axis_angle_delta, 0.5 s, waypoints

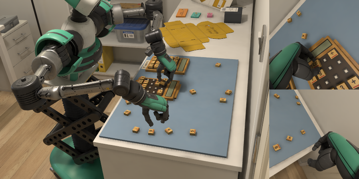R 550 -396 152, 1 0 -100, 83 55 1, 15, tips 14 26 125, 15 68 125, 7 44 74, -10 40 66, -21 39 59. L 467 12 59, -31 1 -95, -95 6 31, 7, tips 16 -32 124, 15 -63 125, 7 -45 63, -10 -42 56, -22 -42 51. Base. Camera 803 -1206 844, -31 78 -55, 95 31 -9

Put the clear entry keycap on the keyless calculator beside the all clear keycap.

right position: 0.0 0.0 0.0; gripper: 1.5; thumb: 0.0 0.1 0.0; index: 0.0 0.1 0.0; middle: 0.0 0.0 0.0; ring: 0.0 0.1 -0.2; little: 0.0 0.0 0.0
left position: 0.2 0.7 -0.8; rotation: 0.11 0.29 0.95 3.7; gripper: 0.0; thumb: 0.1 -1.3 -0.4; index: 0.2 1.2 -0.4; middle: 0.0 0.0 0.0; ring: 0.1 0.0 0.0; little: 0.1 0.1 0.1
base: 0.0 0.0 0.0
